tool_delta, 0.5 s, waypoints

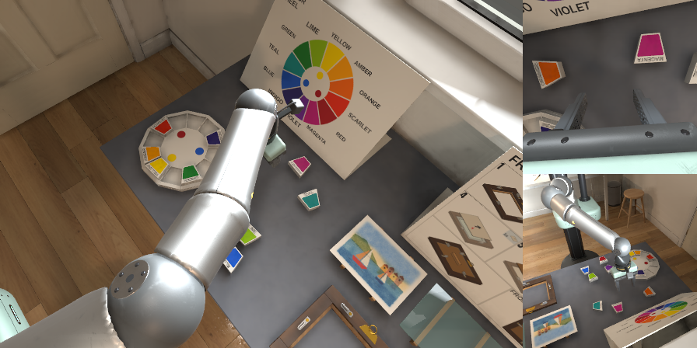R 35 709 386, 12 98 17, 60 6 -80, 65. Camera 771, 3 91 42, 100 -3 0

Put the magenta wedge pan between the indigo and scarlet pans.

R541566526493485502500
